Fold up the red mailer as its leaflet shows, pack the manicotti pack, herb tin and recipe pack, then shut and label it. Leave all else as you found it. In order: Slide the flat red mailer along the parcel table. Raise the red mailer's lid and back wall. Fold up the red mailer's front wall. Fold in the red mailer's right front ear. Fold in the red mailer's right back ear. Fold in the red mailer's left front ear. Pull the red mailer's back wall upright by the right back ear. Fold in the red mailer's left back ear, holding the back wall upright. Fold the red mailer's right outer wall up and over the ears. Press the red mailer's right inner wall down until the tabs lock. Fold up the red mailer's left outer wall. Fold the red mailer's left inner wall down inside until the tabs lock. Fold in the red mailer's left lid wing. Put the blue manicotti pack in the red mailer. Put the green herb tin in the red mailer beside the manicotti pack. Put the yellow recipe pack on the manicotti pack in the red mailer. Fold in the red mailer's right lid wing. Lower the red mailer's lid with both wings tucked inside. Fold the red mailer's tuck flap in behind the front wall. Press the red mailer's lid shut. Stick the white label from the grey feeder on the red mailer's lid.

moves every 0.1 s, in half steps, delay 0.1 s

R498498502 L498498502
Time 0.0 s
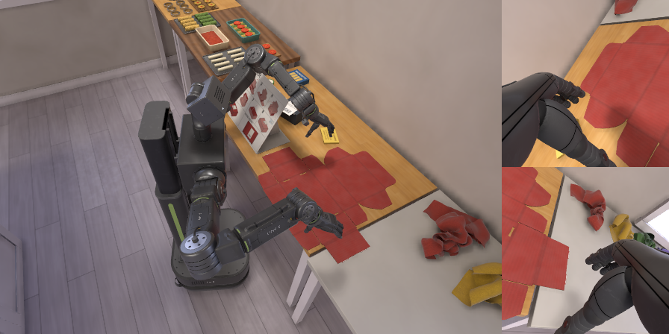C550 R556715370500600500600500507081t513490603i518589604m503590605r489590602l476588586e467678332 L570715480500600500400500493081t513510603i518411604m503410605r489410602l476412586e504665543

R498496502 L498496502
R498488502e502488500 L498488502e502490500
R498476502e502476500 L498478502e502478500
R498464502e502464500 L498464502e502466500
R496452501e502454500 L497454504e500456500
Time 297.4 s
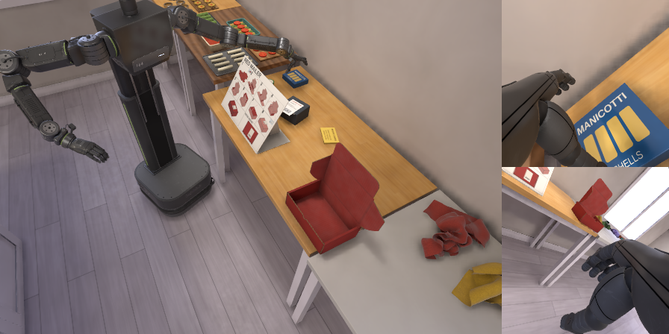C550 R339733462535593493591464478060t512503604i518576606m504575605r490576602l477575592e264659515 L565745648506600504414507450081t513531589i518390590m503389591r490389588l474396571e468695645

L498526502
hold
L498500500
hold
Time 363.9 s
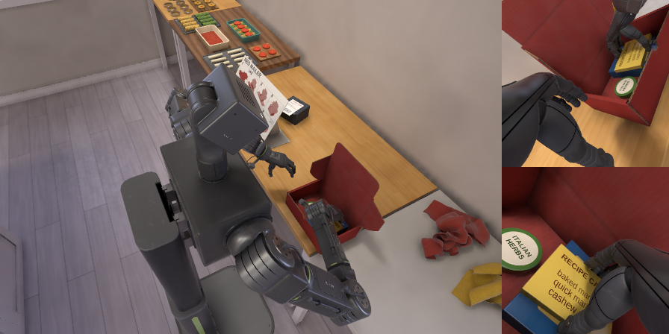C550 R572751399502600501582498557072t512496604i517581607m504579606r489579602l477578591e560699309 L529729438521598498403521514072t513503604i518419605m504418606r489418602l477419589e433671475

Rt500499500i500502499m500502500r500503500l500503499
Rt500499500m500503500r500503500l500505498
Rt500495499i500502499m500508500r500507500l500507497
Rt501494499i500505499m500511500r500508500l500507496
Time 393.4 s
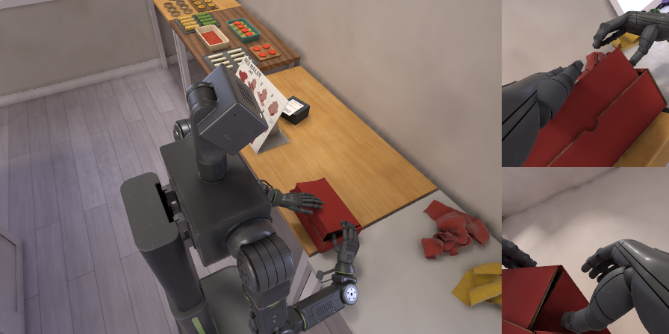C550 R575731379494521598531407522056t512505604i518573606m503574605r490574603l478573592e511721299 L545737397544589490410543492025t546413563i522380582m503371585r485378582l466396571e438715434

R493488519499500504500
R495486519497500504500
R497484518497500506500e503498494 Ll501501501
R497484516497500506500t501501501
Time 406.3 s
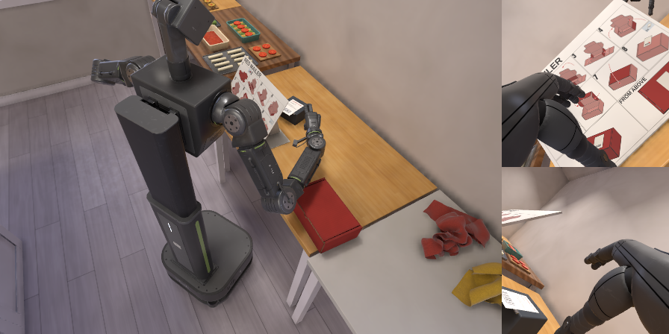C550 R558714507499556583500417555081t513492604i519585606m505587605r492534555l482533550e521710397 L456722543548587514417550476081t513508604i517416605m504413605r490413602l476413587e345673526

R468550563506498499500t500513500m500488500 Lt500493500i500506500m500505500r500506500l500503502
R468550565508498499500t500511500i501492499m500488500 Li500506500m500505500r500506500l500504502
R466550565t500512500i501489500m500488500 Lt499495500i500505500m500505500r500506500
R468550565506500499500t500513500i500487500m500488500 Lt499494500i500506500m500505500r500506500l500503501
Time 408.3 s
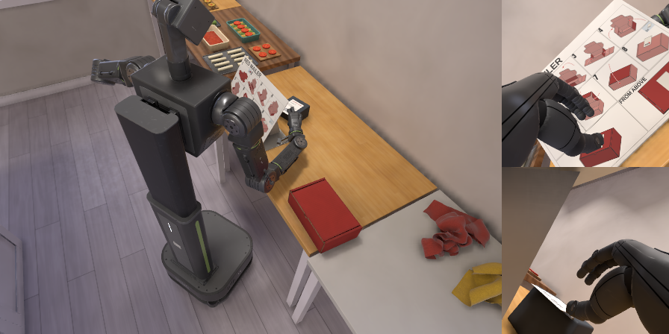C550 R545735534497547588498412547030t513518605i520561605m505561605r492534555l482533550e508721426 L456722543548587514417550476022t513479604i517447605m504443605r490444602l476442592e345673526

Lt500496500i500505500m500505500r500504500l501506500
Lt500496500i500505500m499505500r500504500l501506500
Lt500495500i500505500m499505500r500504500l500506500
R500498498 Lt500495500i500505500m500505500r500504500l500506500
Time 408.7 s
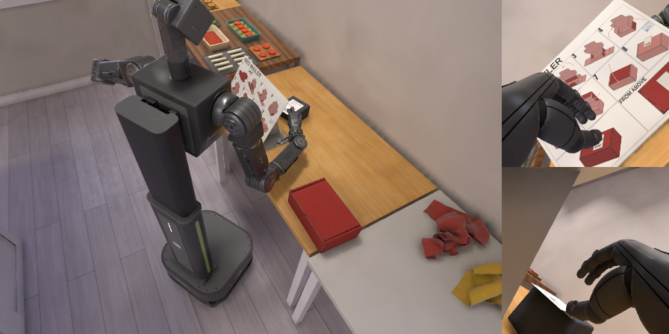C550 R545735534497547588498412547030t513518605i520561605m505561605r492534555l482533550e508721426 L456722543548587514417550476011t513475605i517453605m503449606r490449602l477449592e345673526

Lt500495500i500505500m500506500r500504500l500506500
Lt500495500m500506500r500504500
R499506508502500500500 Lt500495500m500505500r500504500
R493520529506502501500 Lt500495500r500504500
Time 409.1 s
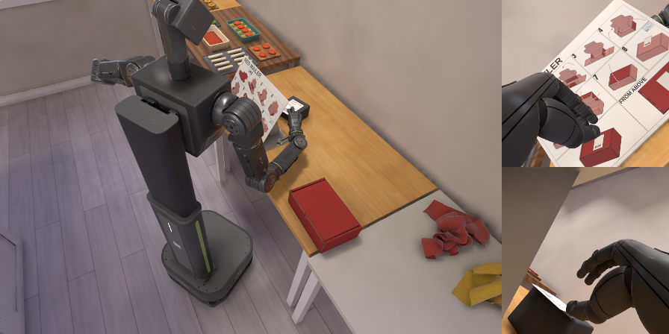C550 R545735534497547588498412547030t513518605i520561605m505561605r492534555l482533550e508721426 L456722543548587514417550476000t513469605i517458606m503456606r490454602l477455592e345673526

R487532552508502499500 Lt500495500r500504500
R484538566510502500500 Lt501491497i500505498m500503498
R484534566508502499500 Lt502480491i499511495m501506497
R488524555506500501500 Lt501486494i499508497m500504498
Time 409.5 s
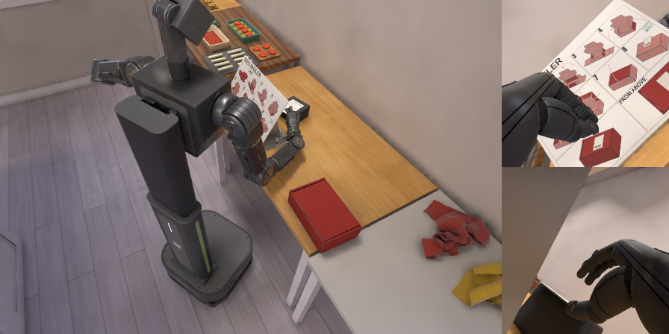C550 R543740543498543590499410543030t513518605i520561605m505561605r492534555l482533550e505720440 L456722544548587514417550476000t513465605i518458606m503459605r490458602l477456592e345673526

R492514543 Lt501493497i500505498m500501499
R497508538 Lt501498500i501504499m499500500
R499504530 Lt501499499i501504499
Li500503499m500501500
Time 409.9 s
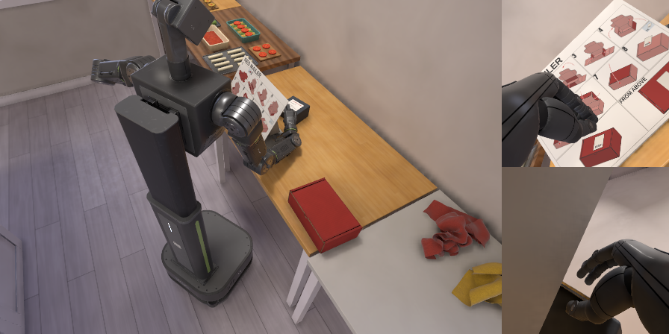C550 R542743552498541591499409541030t513518605i520561605m505561605r492534555l482533550e506717449 L456722543548587514417550476000t512464604i518457606m503459605r490458602l477456592e345673526

Lm501501500
hold
R500498498t500507500i500496500m500495500
hold
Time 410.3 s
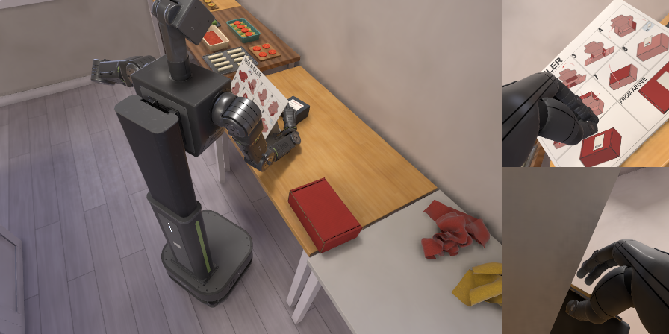C550 R542743553498541591499409541028t513519605i520560605m505560605r492534555l482533550e506717450 L456722543548587514417550476000t512466604i518459605m504459605r490458602l477456592e345673526

Ri500496500m500495500
Rt500505500i500496500m500495500
Rt500505500i500496500m500495500
Ri500496500m500495500
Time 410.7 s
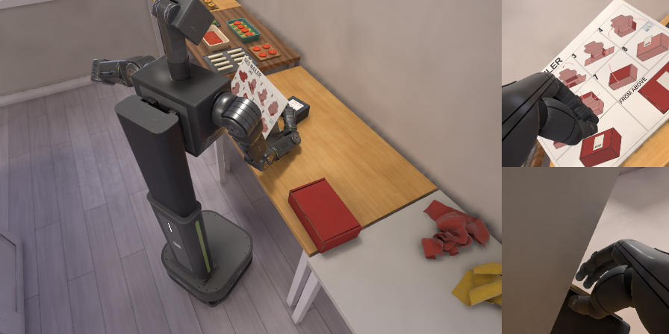C550 R542743554498541591499409541015t513527605i520555605m505553605r492534555l482533550e506717450 L456722544548587514417550476000t512466604i518459605m504459605r490458602l477456592e345673526

Rt500505500i500495500m500494500
Rt500505500i500495500m500495500
Rt499505500i500495500m500494500
Rt499505500i500495500m500494500
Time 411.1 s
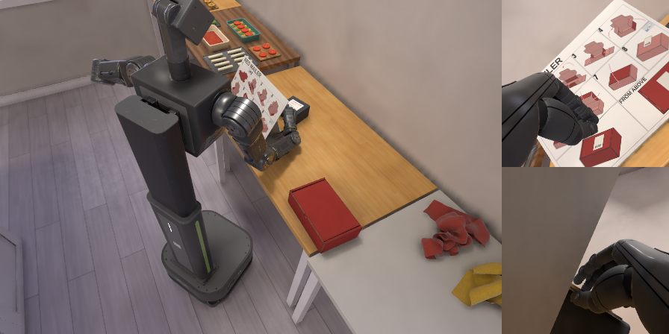C550 R542743554498541591499409541003t513532605i520549605m505547606r492534555l482533550e506717450 L456722544548587514417550476000t512466604i518459605m504459605r490458602l477456592e345673526

Rt500505500i500495500m500499500
Rt500501499i500495500m500500499
Rt500505498i499498499m500496498
Rt501509497i498496498m500492497r500500499l501500499 Lt500497499
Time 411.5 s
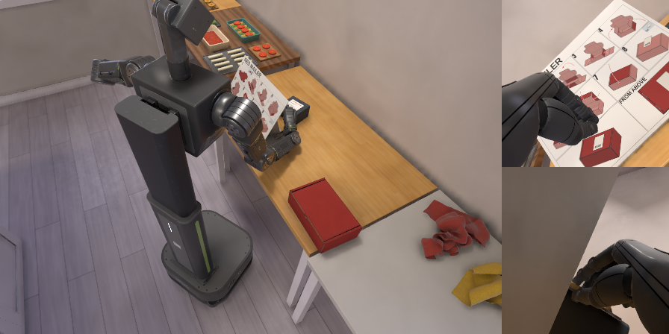C550 R542743554498541591499409541001t513533605i521546606m505547606r492534555l482533550e506717450 L456722543548587514417550476000t512466604i518459605m504459605r490458602l477456592e345673526

Rt501514495i498495497m499491496r500500497l501500498
Li500501500
Ri499493498m499491496l501500498
Rr500500498l501500498
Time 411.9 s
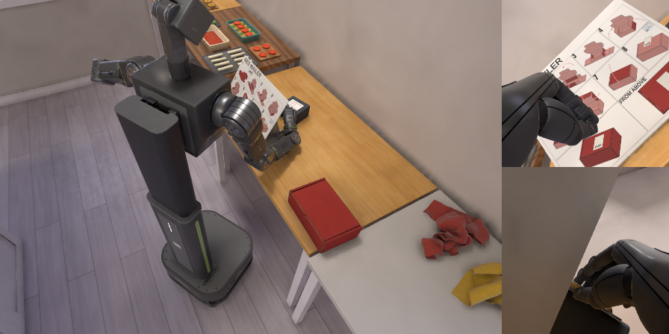C550 R542743554498541591499409541000t513536604i520547605m505546606r492534553l483533548e506717450 L456722543548587514417550476000t512466604i518458606m504459605r490458602l477456592e345673526

Rr500500498
Ri498493497r500500498l500500498
hold
Rt500511496r500500498l500500498
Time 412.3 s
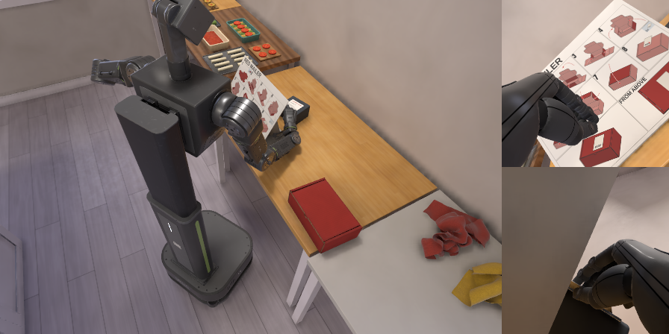C550 R542743554498541591499409541000t513536604i520546605m506546606r492534551l483533546e506717450 L456722543548587514417550476000t512466604i518458606m504459605r490458602l477456592e345673526

Lt500496499
hold
R501498496r500501498l500501499 Li499502499
R497488493 Li499503499
R494474491500500500500
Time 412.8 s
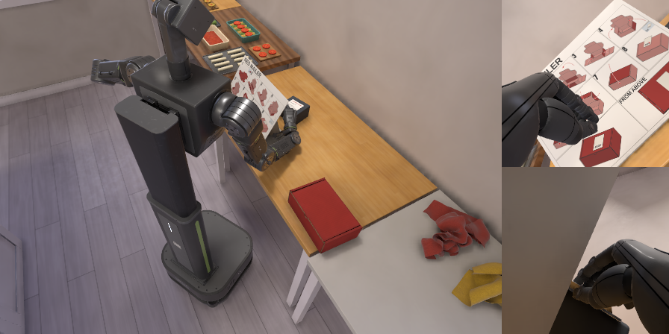C550 R542743554498541591499409541000t513536604i520546605m506546606r492534549l482533544e506717450 L456722544548587514417550476000t512465604i518457606m504459605r490458602l477456592e345673526

R488456486502500500500 Lt501497499i500503499
R488440476506500499500e488514455
R494430464
R509428449506500499500
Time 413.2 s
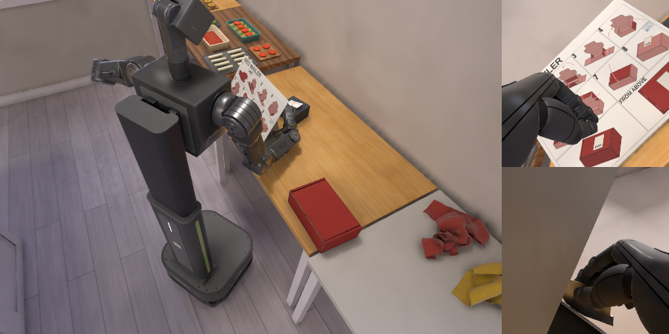C550 R540735551498540592499408540000t513536604i519545605m506544606r492534548l482534544e504719442 L456722543548587514417550476000t512465604i518458606m504459605r490458602l477456592e345673526

R529426430
R542432410i499495498r499501499l500501499e533502408
R545442394e537498397
R541454383e529492393
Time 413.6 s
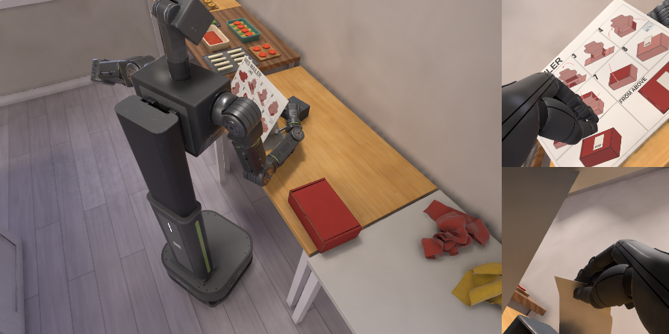C550 R545723539499538592499408538000t513536604i519545605m506544606r492535547l482534543e508720427 L456722544548587514417550476000t512465604i518458606m504459605r490458602l477456592e345673526

R536462378
R534466376
R534470376
R529474393 Lt501496499i499503499
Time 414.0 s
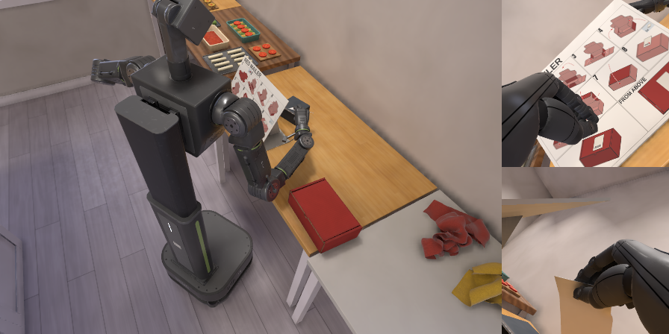C550 R551716518499538592499408538000t513536604i519545605m506544606r491535547l482535543e510718409 L456722543548587514417550477000t512465604i518458606m504459605r490458602l477456592e345673526

R518484432
hold
hold
Lt500497499i500503499
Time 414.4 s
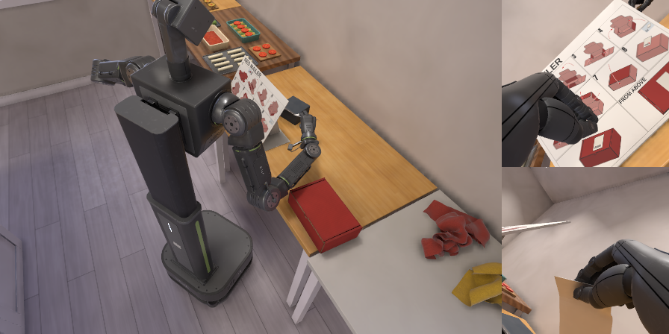C550 R555714507498538593499407538000t513536604i519545605m506544606r491535547l482535543e510717403 L456722543548587514417550477000t513465604i518457606m504459605r490458602l477456592e345673526

hold
B499498498
B496492493
B492482484
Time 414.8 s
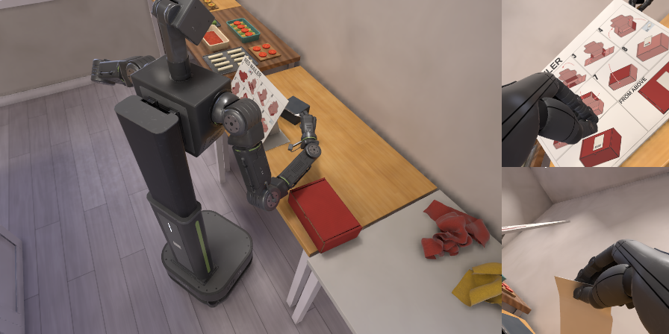C550 R555714507499538593499407538000t513536604i519546605m506544606r491535547l482535543e510717402 L457723543548587514417550477000t512465604i518458606m504459605r490458602l477456592e347673526

B488472474
B483462465
B479454458
B476448452
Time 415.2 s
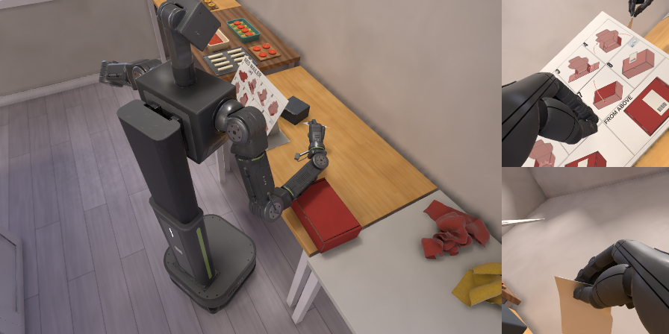C550 R567714485506538592502407538000t513536604i519546605m506544606r491535547l482535543e514717381 L472723529549587510415550484000t512465604i518458606m504459605r490458602l477456592e363673520

B473443447
B471439443
B470437441
B470437441
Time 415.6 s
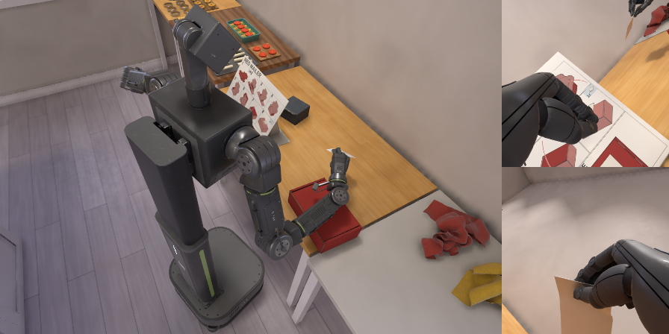C550 R585714441521538590508407537000t513536604i519545605m506544606r491535547l482535543e517717345 L499722499550587502413550497000t512465604i518458606m504459605r490458602l477456592e390673507

B470439442
B471442445
B474446449
R495498503500500500500 B478452455
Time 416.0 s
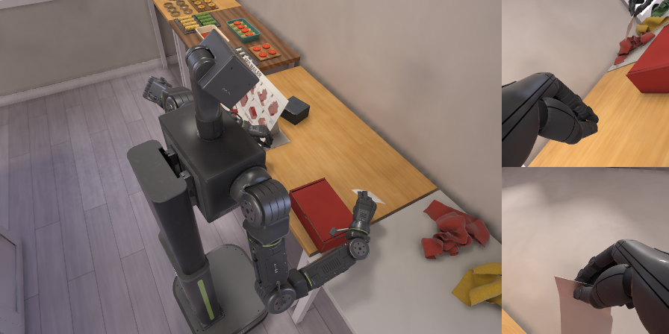C550 R597714391535538586514407535000t513536604i519545605m506544606r491535547l482535543e513717310 L521722463549587494414550512000t512465604i518458606m504459605r490458602l477456592e414673490

R497498504 B482460462
Rt500510496i500495498r500501500 B485468471
Lt501496499i499503499 B490478479
B495488489
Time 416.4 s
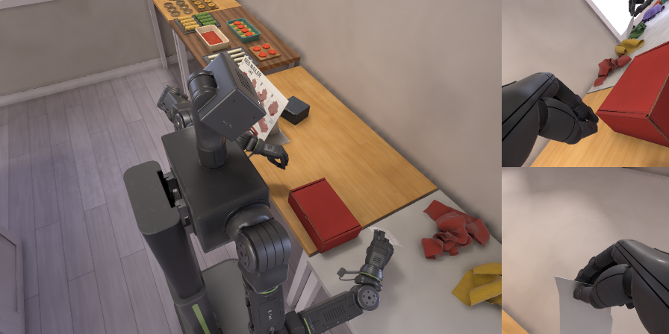C550 R600714360544538582518407533000t513536604i520545605m506544606r491536547l482535543e509717290 L532722439548587489416550520000t512465604i518458606m504459605r490458602l477456592e427673478

hold
Li500503499
hold
Lt500497499
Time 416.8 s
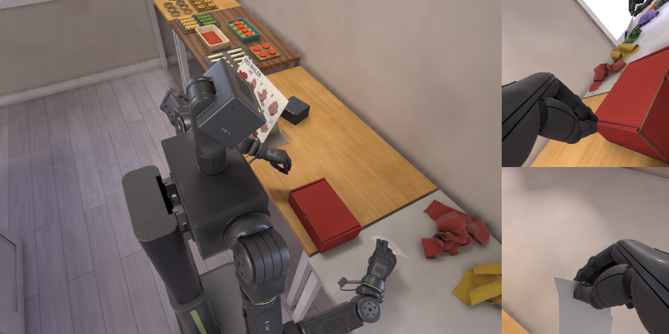C550 R599714357545538581518407533000t513536604i520545605m506544606r491536547l482535543e509717289 L532723437548587488416550521000t512465604i518457606m504459605r490458602l477456592e427673478

hold
hold
hold
hold
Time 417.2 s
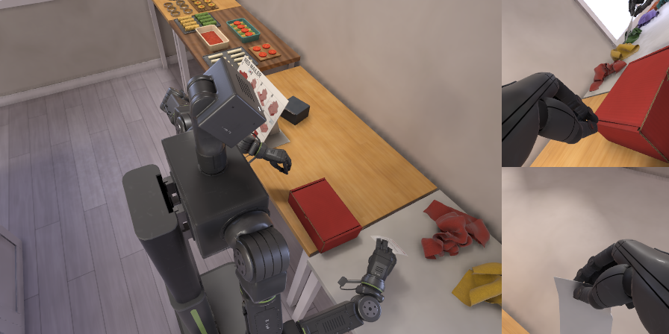C550 R600714357545538581518407533000t513536604i520545605m506544606r491536547l482535543e509717289 L532722437548587488416550521000t512465604i518458606m504459605r490458602l477456592e427673478

hold
hold
hold
R474504532502496502500 L512500500500502498500
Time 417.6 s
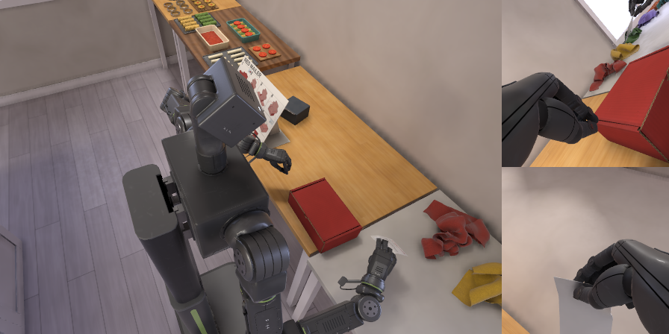C550 R600714357545538581518407533000t513536604i520545605m506544606r491536547l482535543e509717289 L532722437548587488416550521000t512465604i518458606m504459605r490458602l477456592e427673478

R450508566505494507500 L528500503499506496500
R431512593506492509500e464512530 L539500507499508496500
R425512600506492511500 L541502509499508496500
R425512600506490511500 L541502509499506496500
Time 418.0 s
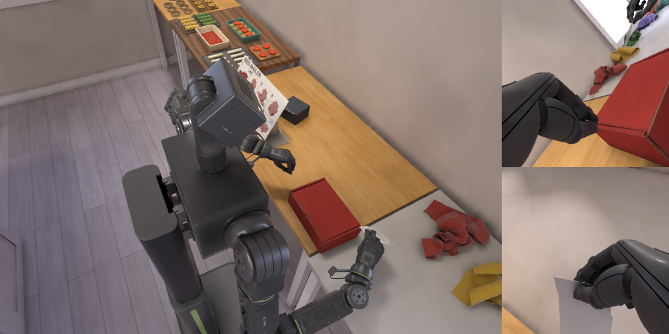C550 R590716370540537584521407531000t513536604i520545605m506544606r491536547l482535543e504719294 L538723438550586486418552524000t512465604i518458606m504459605r490458602l477456592e433675479

R426512598506490511500e471510536 L540502505499508496500
R426512596506490511500e481508527 L540500505499508496500
R424514596506490511500e485506528 L542500505499508496500
R426514596506490511500e483508536 L541500507499506496500
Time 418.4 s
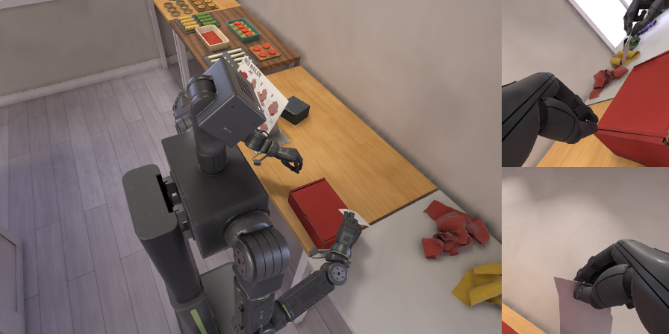C550 R577718388532537587526408529000t513536604i520545605m506544606r491536547l482535543e499720299 L546723439551584483420554527000t512465604i518458606m504459605r490458602l477456592e440676481

R429512593506490509500e480508545 L539500507499506496500
R450508564505492507500 L526500505
R474502532
hold
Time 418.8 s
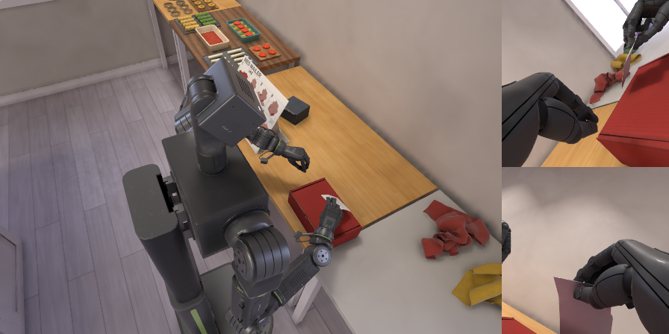C550 R567720401527536589529408528000t513536604i520545605m506544606r491536547l482535543e496721305 L551724441552583480422556529000t512465604i518458606m504459605r490458602l477456592e445676482

hold
R499500496
hold
hold
R496516497
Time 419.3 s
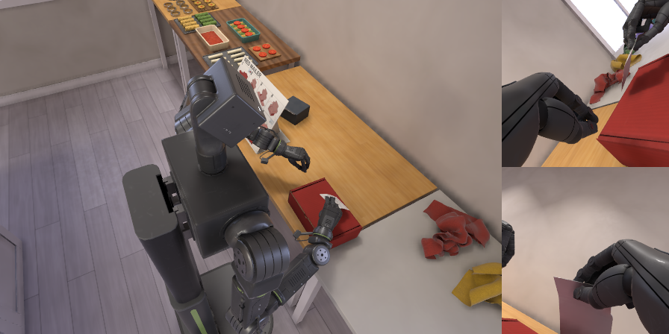C550 R567720401527536590529408528000t513536604i520545605m506544606r491536547l482535543e496721305 L551723440552583481422556529000t512465604i518458606m504459605r490458602l477456592e445677482

R492534497
R489542494
R487540494
R485534493
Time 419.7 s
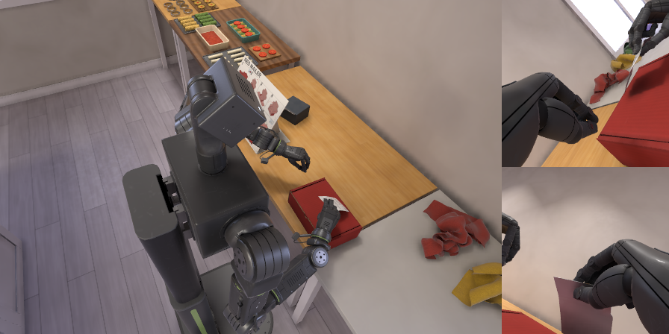C550 R566725401527536590529408528000t513536604i520545605m506544606r491536547l482535543e493721308 L551723440552583481422556529000t512465604i518458606m504459605r490458602l477456592e445677482

R485530491 L504500491
R485530491 L521502461500502500500i500502499
R485530491 L542504426502504502500
R487532492 L558506403503504505500
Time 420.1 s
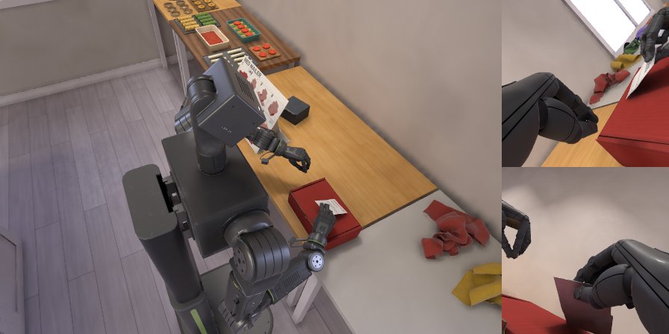C550 R563731400527536590529408528000t513536604i520545605m506544606r491536547l482535543e490721310 L553724437552583480422556529000t512465604i518458605m504459605r490458602l477456592e449680481

R491532492 L564506392503504507500
R493532495 L562504389503504507500
R493530495 L560504389503506505500
R494522497 L560504391503506505500
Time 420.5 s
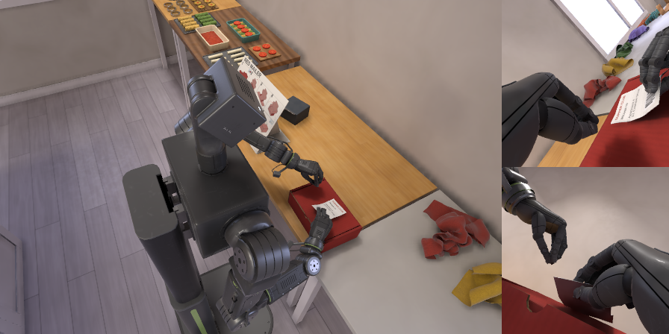C550 R562737399527536590529408528000t513536604i520545605m506544606r491536547l482535543e489721312 L564725419548585480421552532000t512466604i518459605m504459605r490458602l477456592e465689475

L557504396e594538450
L540502426502502502500t500497498e567522463
L521500463e534510480
Re507500495 Le509502494
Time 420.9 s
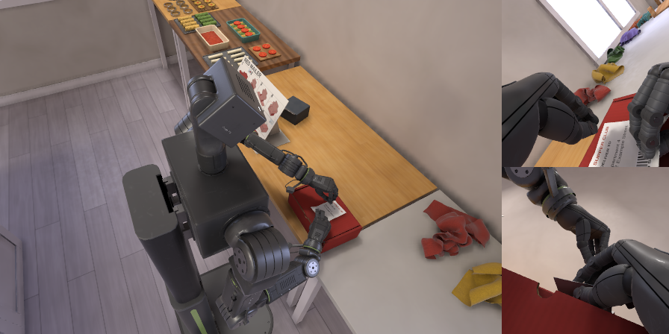C550 R562738399526536590529408528000t513536604i520545605m506544606r491536547l482535543e489721313 L573726403546587480421550535000t512466604i518459605m504459605r490458602l477456592e478694468

Li500499500
hold
hold
L498516498
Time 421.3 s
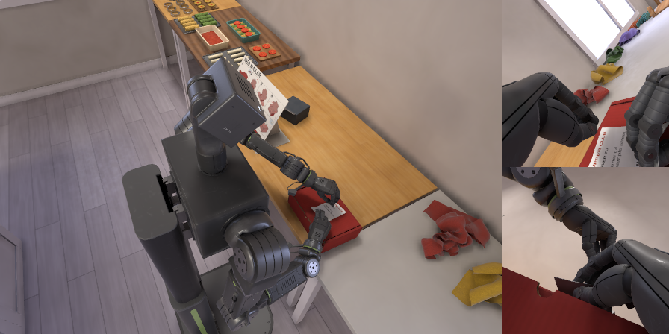C550 R562739399526536589529409528000t513536604i520545605m506545606r491536547l482535543e489721312 L573726403546587480421550535000t512467604i518460605m504460605r490458602l477456592e478694468

L498536498
L498550498
Rt501509497m499492496 L498556500
L498554500
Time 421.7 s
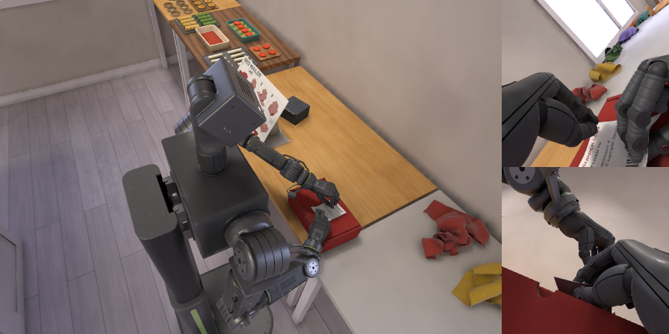C550 R562739399526536589529409528000t513536604i520545605m506545606r491536547l482535543e489721312 L573732403546586480421550535000t512467603i518460605m504460605r490458602l477456592e476698466

L498552498t500497499i501499500
L498536498
Lt501492497i500503499m500502499
Rt500512495i499497499m499495497 Lt503481490i498512494m500507496
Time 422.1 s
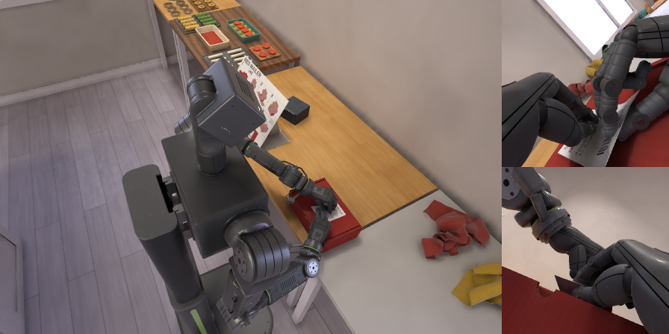C550 R562739399526536589529409528000t513534605i520544604m506542605r491537547l482535543e490721312 L573739403547586480421551535000t511462602i519458605m504458606r490458602l477456592e475700463

Ri499498499m499496498 Lt504479489i498515492m501510495r500504500l500504500
Lt503484493i499512494m501508497
Rt500510497m499497499 Lt504490496i501508496m502506498
Rt500503499i500499500m500499499 Lt504495499i502504498m501505499
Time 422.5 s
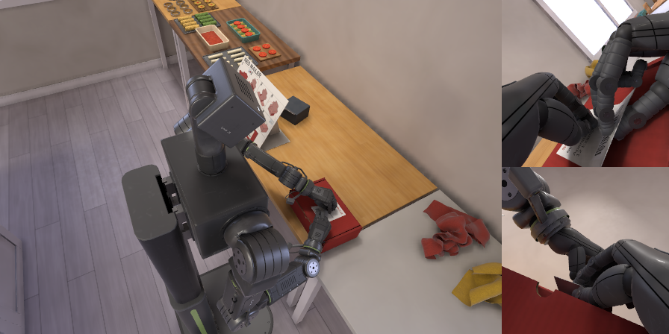C550 R562739399526536589529409529000t513534605i520544604m505542605r491537547l482535543e490721311 L573739403547586480421551535000t509461601i515462604m503458605r490461602l477459592e475700463

Rt500499500i500501500m501500500 Lt504498500i501503499m500504499
Rt500498500m501501500
Rt500498500i500502500m500502500
Rt500497500i501503500m500503500 Li499505498
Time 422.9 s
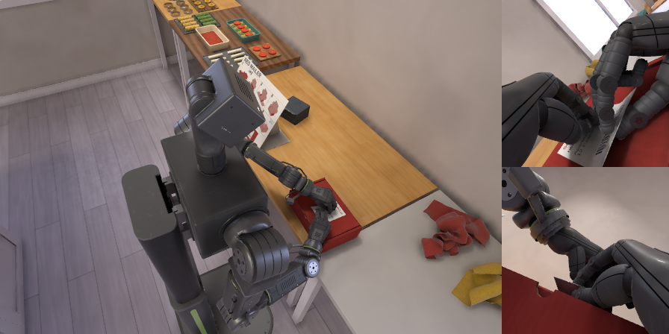C550 R561739399526536589529409528000t513533605i520545604m506543605r491536547l482535543e490721311 L573739403547586480421551535000t510461602i518460605m503458606r490462602l477460592e475700463

Rt500494500i501506501m500507500r500500501l500500501
Rt500494499i500504501m500506500r500498503l501498502
Rt500494499r501497506l500498504
Rt500495499r500499506l500499503
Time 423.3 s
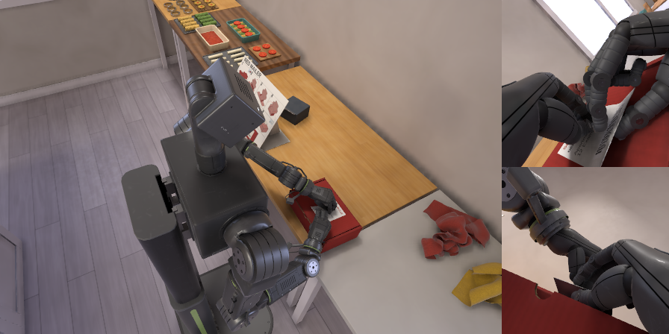C550 R561738399527536589529409528007t513530605i520550605m506549605r491535548l482534544e490721311 L573739403547586480421551535000t510461602i518460605m503458606r490462602l477460592e475700463

Rt500494499i500501500m499502500r500499506l500500502
R499502496t500488499i500506500m499507500r500500506l500500501
R497500495t500486499r500500503l500500501
R497500493t500484499i500505500r500500501l500500501
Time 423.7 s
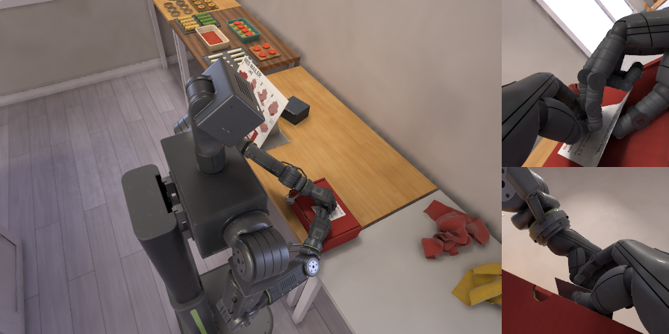C550 R562737399526537589529409529011t513530603i520553605m505554605r492534556l482533547e490721311 L573739403547586480421551535000t510461602i518460605m503458606r490462602l477460592e475701463

Rt500484500r500500499l501500501
R490504488t500483501l501500501
R481506482t500483501l500500501
R475506479t501482502l500500501
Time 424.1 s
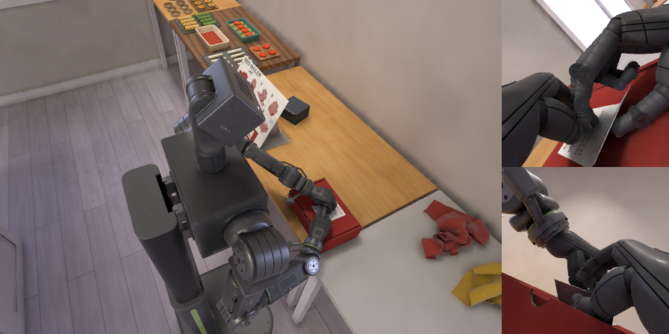C550 R561737399526536589529409529017t512527602i520556605m505557605r492534556l482533548e489721311 L573739403547586480421551535000t511461602i518460605m503458605r490462602l477460592e475701463

R472506477t501482502l500500502 Lm501504499
R473506479t502481502 Lt503497500i499503499m501502499r500496500l500496500
R472506477t503478501i500504500m500503500 Lt503495499m501503499
R474502455t504472499i500509500m500509500 Lt503494499i499505498l500497500
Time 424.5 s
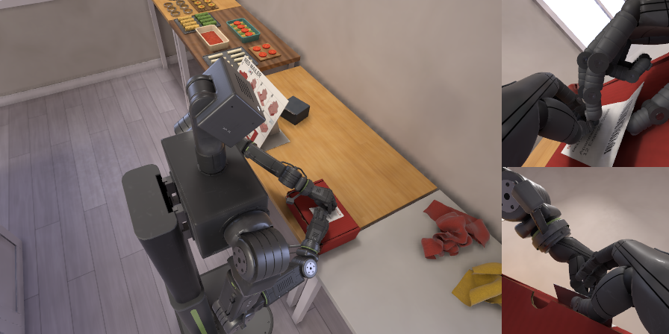C550 R558736397526536590528408529021t510523604i520556605m505557605r492534556l482533550e485720309 L573739403547586480421551535000t511460602i518459605m503458605r490460602l477458592e475701463

R476496431t505478500i500502500m500502500 Lt503494498
R491494413t503471498i500505500m500505500e476484443 Lt503493497i498507497m500505498
R504496407t502467496i500508500m500508500e488484441 Lt503492497i498507497
R519496406t500460493i500514500m500514500e500486443 Lt503491496i498508497
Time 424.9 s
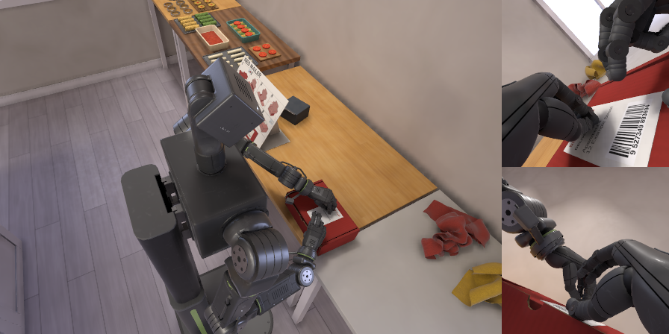C550 R555734386526536589529408528035t518515604i520563605m505563605r492534556l482533550e481717300 L573739403547586480421551535000t511459602i518459605m503456605r490458602l477456592e475701463

R528496412t498459491i500517500m500517500e507488450 Lt504490496
R535492417t497483497i500518500m500518500e512488455 Lt504489495i499509496m501507497
R532490422t497503503i500513499m500515500e513488460 Li500509496
R524492445t497511505i500508499e509492471 Lt505487494i500510496
